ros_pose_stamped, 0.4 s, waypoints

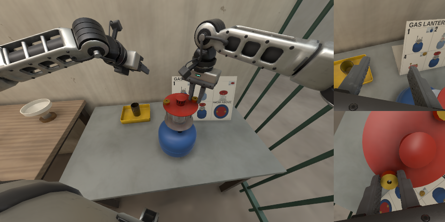R 477 17 340, 0 0 -100, 31 95 0, 25. L 507 259 410, 75 -6 -66, -9 -100 0, 59. Base. Head 17 45. Camera 118 24 611, 68 20 -71, 29 -96 0
right_pose: {position: {x: 0.4772, y: 0.0167, z: 0.3400}, orientation: {x: -0.158, y: -0.987, z: 0.000, w: 0.001}}
right_gripper: {position: 0.0250}
left_pose: {position: {x: 0.5072, y: 0.2591, z: 0.4101}, orientation: {x: 0.910, y: -0.039, z: 0.412, w: 0.017}}
left_gripper: {position: 0.0594}
base: {forward: 0.0000, left: 0.0000, turn_left: 0.000}
head: {pan: 0.293, tilt: 0.784}

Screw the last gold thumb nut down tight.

right_pose: {position: {x: 0.4771, y: 0.0167, z: 0.3391}, orientation: {x: -0.600, y: -0.800, z: 0.000, w: 0.001}}
right_gripper: {position: 0.0191}
left_pose: {position: {x: 0.5073, y: 0.2591, z: 0.4100}, orientation: {x: 0.910, y: -0.039, z: 0.412, w: 0.017}}
base: {forward: -0.0001, left: 0.0000, turn_left: 0.000}
head: {pan: 0.291, tilt: 0.783}
